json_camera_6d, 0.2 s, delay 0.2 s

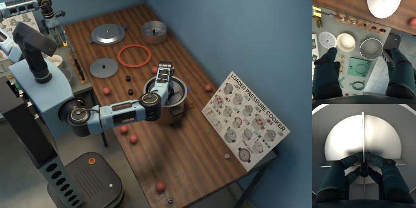R 51 -39 1520, 3 62 78, 89 -37 26, 0, tips 19 -6 129, 19 6 130, -19 6 130, -19 -6 130. L -566 -382 1558, 0 62 78, 65 59 -47, 112, tips 19 66 131, 19 -66 131, -19 -66 131, -19 66 131. Base. Camera 1282, 0 -62 -78
{"right": {"position": [0.051, -0.039, 1.520], "rotation": [-0.456, -0.689, 0.563, 0.890, -0.372, 0.265], "gripper": 0.000, "thumb": [0.019, -0.006, 0.129], "index": [0.019, 0.006, 0.130], "middle": [-0.019, 0.006, 0.130], "ring": [-0.019, -0.006, 0.130]}, "left": {"position": [-0.566, -0.382, 1.558], "rotation": [0.757, -0.511, 0.406, 0.653, 0.592, -0.473], "gripper": 0.112, "thumb": [0.019, 0.066, 0.131], "index": [0.019, -0.066, 0.131], "middle": [-0.019, -0.066, 0.131], "ring": [-0.019, 0.066, 0.131]}, "base": [0.000, 0.000, 0.000]}

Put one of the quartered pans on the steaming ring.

{"right": {"position": [0.051, -0.001, 1.568], "rotation": [-0.457, -0.691, 0.560, 0.889, -0.376, 0.262], "gripper": 0.000, "thumb": [0.019, 0.017, 0.113], "index": [0.019, -0.031, 0.099], "middle": [-0.019, -0.032, 0.097], "ring": [-0.019, 0.032, 0.099]}, "left": {"position": [-0.567, -0.382, 1.558], "rotation": [0.757, -0.512, 0.405, 0.653, 0.592, -0.472], "gripper": 0.112, "thumb": [0.019, 0.066, 0.131], "index": [0.019, -0.066, 0.131], "middle": [-0.019, -0.066, 0.131], "ring": [-0.019, 0.066, 0.131]}, "base": [0.000, 0.000, 0.000]}
